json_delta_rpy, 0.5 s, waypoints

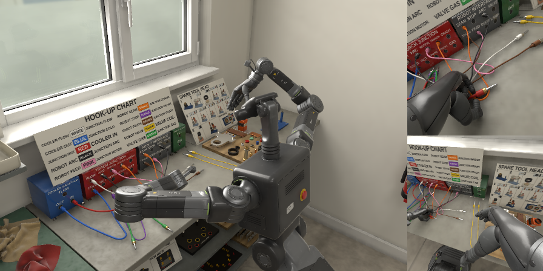R 396 -281 331, -27 55 -79, 94 -3 -34, 96, tips 15 -12 123, 21 106 124, 4 106 125, -13 107 122, -28 104 102. L 444 130 -3, -2 -22 -98, -100 8 0, 8, tips 18 -31 106, 18 -64 108, 6 -43 74, -10 -40 66, -21 -39 60. Base. Camera -433 986 974, 56 -68 -47, -77 -64 2

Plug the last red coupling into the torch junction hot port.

{"right": {"position": {"x": 0.1, "y": 0.2, "z": 0.1}, "thumb": {"thumb_x": -0.1, "thumb_y": 0.0, "thumb_z": 0.0}}, "left": {"position": {"x": 0.2, "y": -0.9, "z": 5.3}, "rotation": {"roll": 0.0, "pitch": 0.2, "yaw": 0.1}, "grip": 0.02, "thumb": {"thumb_x": 0.0, "thumb_y": -4.0, "thumb_z": 0.0}, "index": {"index_x": 1.0, "index_y": 5.7, "index_z": 0.1}, "middle": {"middle_x": 0.0, "middle_y": -0.1, "middle_z": 0.2}, "ring": {"ring_x": -0.1, "ring_y": 0.0, "ring_z": -0.5}, "little": {"little_x": 0.2, "little_y": 0.1, "little_z": 0.0}}}
